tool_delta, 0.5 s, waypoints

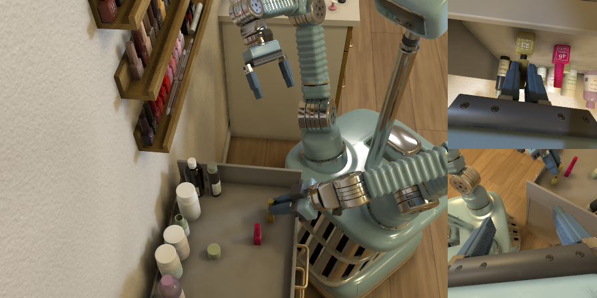R 81 877 914, 31 67 -68, -86 -12 -50, 94. L 67 1032 634, -76 62 21, -27 -1 -96, 14. Camera 1101, -5 78 63, 100 7 0

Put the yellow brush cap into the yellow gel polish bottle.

R500500500500500500500 L503500503500501500486
